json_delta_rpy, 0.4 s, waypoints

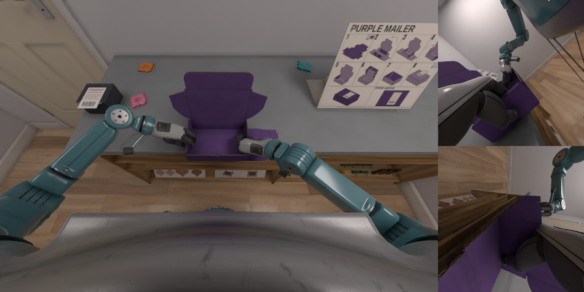R 446 -104 780, 79 2 -61, -2 100 1, 0, tips 14 38 124, 22 50 124, 6 50 124. L 406 118 795, 1 -35 -94, -1 94 -35, 4, tips 16 -40 122, 22 -59 125, 4 -60 123. Base. Head 0 63. Camera 155 1 1281, 45 0 -89, 0 -100 0

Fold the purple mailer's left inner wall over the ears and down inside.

{"right": {"position": {"x": 0.7, "y": -2.4, "z": -5.2}, "rotation": {"roll": -0.4, "pitch": -0.3, "yaw": 0.1}, "thumb": {"thumb_x": 0.1, "thumb_y": -1.2, "thumb_z": 0.1}, "index": {"index_x": 0.3, "index_y": 0.9, "index_z": 0.3}, "middle": {"middle_x": 0.0, "middle_y": 0.8, "middle_z": 0.2}}, "left": {"position": {"x": 0.4, "y": -4.6, "z": -1.3}, "rotation": {"roll": 10.3, "pitch": 0.1, "yaw": -0.3}, "grip": 0.00, "thumb": {"thumb_x": 1.0, "thumb_y": -13.2, "thumb_z": -4.8}, "index": {"index_x": -1.7, "index_y": 11.2, "index_z": -5.1}, "middle": {"middle_x": 0.2, "middle_y": 4.6, "middle_z": -2.0}}, "base": {"forward": 0.0, "left": 0.2, "turn_left": 0.0}}
